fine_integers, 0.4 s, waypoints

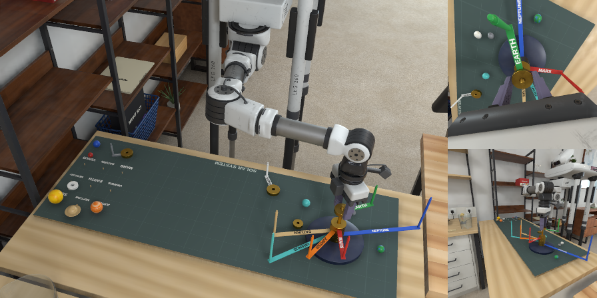R 669 377 149, 0 0 -100, 84 55 0, 41. Base. Camera 1542 305 1086, -72 -21 -66, -29 96 0
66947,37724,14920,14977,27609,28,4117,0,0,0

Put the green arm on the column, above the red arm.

66947,37724,13120,14891,27655,32,3119,13,-32,3
